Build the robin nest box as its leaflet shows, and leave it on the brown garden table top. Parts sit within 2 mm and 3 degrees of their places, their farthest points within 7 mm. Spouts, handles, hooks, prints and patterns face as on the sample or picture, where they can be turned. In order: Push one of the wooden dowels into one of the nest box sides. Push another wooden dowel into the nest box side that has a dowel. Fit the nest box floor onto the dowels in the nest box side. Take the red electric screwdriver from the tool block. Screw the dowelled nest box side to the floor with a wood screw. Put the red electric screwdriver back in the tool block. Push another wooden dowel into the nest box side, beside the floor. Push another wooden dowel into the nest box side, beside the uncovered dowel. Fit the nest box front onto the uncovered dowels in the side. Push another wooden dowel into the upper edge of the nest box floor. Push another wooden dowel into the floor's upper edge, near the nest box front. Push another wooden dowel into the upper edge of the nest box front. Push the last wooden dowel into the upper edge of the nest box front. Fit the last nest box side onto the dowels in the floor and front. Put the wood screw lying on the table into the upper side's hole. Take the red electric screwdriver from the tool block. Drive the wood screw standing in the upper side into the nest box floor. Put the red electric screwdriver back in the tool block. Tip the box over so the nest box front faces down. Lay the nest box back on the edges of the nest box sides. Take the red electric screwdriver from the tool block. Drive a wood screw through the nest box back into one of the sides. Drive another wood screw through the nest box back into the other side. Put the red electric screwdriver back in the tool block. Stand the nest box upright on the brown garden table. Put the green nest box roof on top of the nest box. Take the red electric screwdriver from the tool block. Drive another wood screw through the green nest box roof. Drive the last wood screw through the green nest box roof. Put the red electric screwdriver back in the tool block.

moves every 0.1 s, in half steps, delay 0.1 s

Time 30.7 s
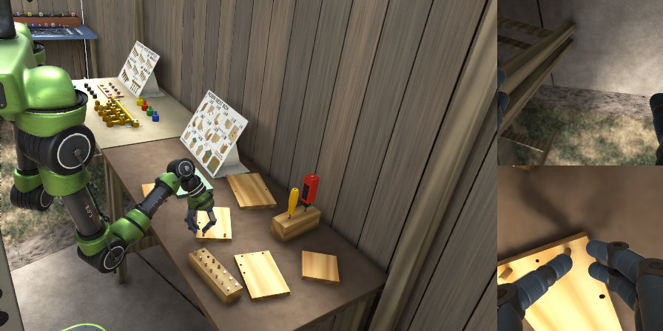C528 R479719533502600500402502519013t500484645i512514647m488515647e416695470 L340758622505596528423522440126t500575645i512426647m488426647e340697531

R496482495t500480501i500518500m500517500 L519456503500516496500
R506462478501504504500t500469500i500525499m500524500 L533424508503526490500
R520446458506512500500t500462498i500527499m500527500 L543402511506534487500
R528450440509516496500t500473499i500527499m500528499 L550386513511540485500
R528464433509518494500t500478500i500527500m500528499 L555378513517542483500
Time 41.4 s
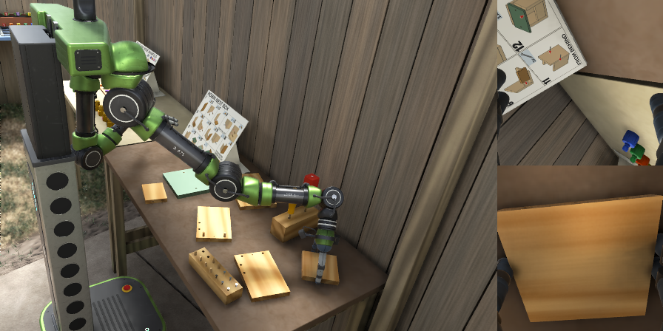C528 R581726506500600500512500599122t500430647i512570647m488570648e497663523 L416704702552564557418556512126t500575645i512426647m488426647e356697606

Ri500471505
Rt500535503i500471504m500471504
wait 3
R497486499
R497470499
R497446499
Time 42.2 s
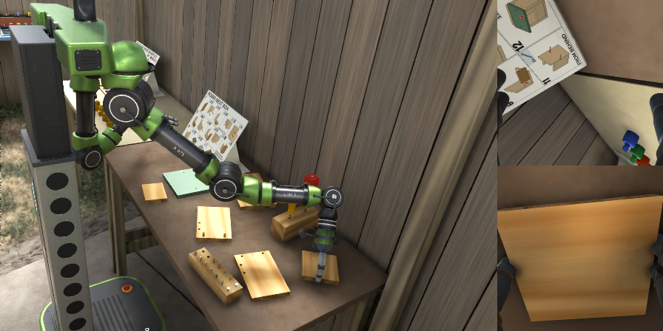C528 R581726506500600500512500599119t500433647i512569648m488569648e497663523 L416704702552564557418556512126t500575645i512426647m488426647e356697606

R496432501
R496442501
R496462501
hold
hold
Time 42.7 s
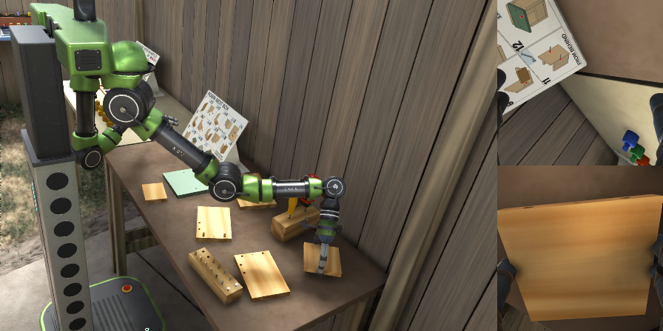C528 R581717506500600500512500599119t500433647i512569648m488569648e496663523 L416704702552564557418556512126t500575645i512426647m488426647e356697606

hold
hold
R496494501 L496496500
R496484501e501488502 L496486500e501488502
R496470501e501472502 L496472500e501472502
R498452501e501456502 L498454501e501456502
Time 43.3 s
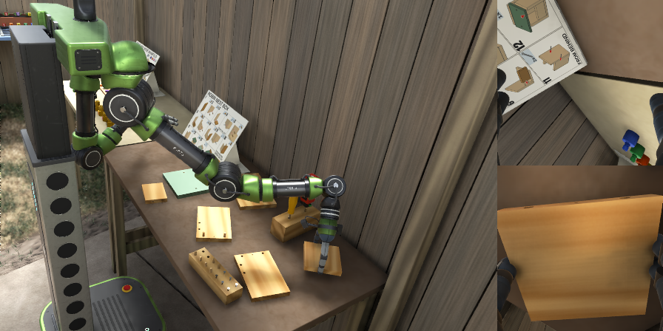C528 R581716506500600500512500599119t500433647i512569648m488569648e496663523 L416703702552564557418556512126t500575645i512426647m488426647e356697606

R497436499e501446502 L498440501e504448505
R497428499e503442501 L498432501e506444509
R496430500e503440501 L498434501e505444507
R496434501e501440502 L496438501e503442503
R496438501e501440502 L496442501e501442502
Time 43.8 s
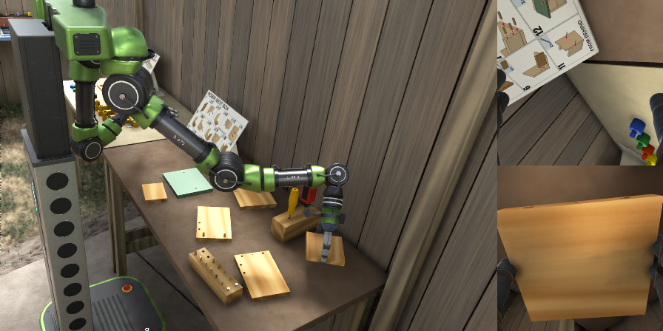C528 R581704506500600500512500599119t500433647i512569648m488569648e496654523 L416691702552564557418556512126t500575645i512426647m488426647e357688607

R496438501e501440502 L496442500e501442502
R498440501e501440502 L497442499e501442502
R498440501e503440501 L497444499e501442502
R498442501e503440501 L498446501e500442500
R496440501e501440502 L496444501e501442502
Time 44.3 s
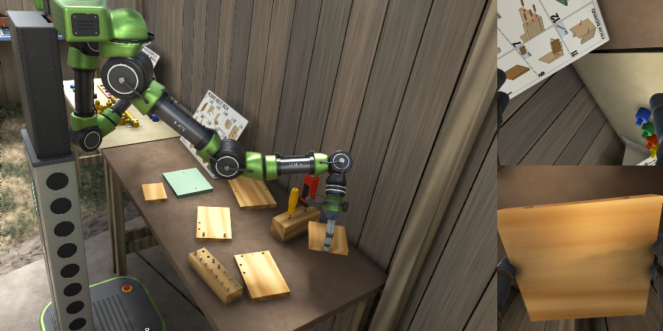C528 R581693506500600500512500599119t500433647i512569648m488569648e496643523 L416680702552564557418556512126t500575645i512426647m488426647e357677607

R496440500e500440500 L496444501e500442500
R496442500e500440500 L496444501e500442500
R496448500e500440500 L496452500e497440497
R498462501e501450502 L497464499e497452497
Le497470497
